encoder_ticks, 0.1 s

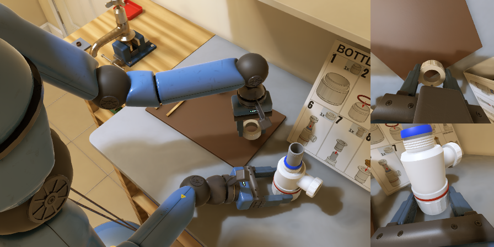R joints -21 -9 81 -87 -46 -79, 528 -212 30, 87 -43 -24, -44 -90 0, 67. L joints -28 33 60 0 -91 86, 574 -48 58, 4 -3 -100, 85 -52 5, 51. Torso joints 698. Camera 135 -481 884, 30 54 -79, 81 -58 -9
1804,1949,2969,1054,1525,1151,67,1729,2426,2736,2051,1013,3032,51,698

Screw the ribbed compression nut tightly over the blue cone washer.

1804,1948,2969,1052,1524,1152,58,1703,2396,2873,2058,976,3174,40,698
